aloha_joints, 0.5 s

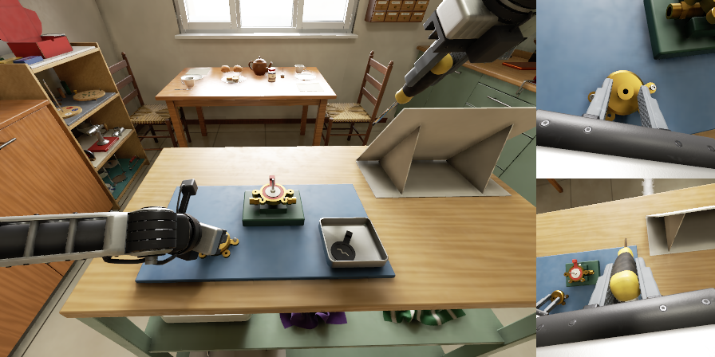R joints 113 65 -79 108 -94 91 41, 481 -302 372, 58 1 -82, 2 -100 0, 29. L joints 74 43 -100 122 -145 63 69, 437 87 47, 52 -24 -82, -41 -91 0, 37. Torso joints 455. Base. Head -6 40. Camera 124 -8 477, 76 -8 -65, -10 -100 0
[1.284, 0.756, -1.741, 2.129, -2.526, 1.093, 1.199, 0.33, 1.971, 1.140, -1.378, 1.890, -1.647, 1.588, 0.720, 0.26, 0.455, 0.000, 0.000, 0.000, -0.099, 0.704]

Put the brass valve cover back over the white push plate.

[1.310, 0.759, -1.737, 2.145, -2.499, 1.106, 1.198, 0.00, 1.970, 1.143, -1.378, 1.894, -1.648, 1.586, 0.722, 0.17, 0.456, 0.000, 0.000, 0.000, -0.100, 0.704]
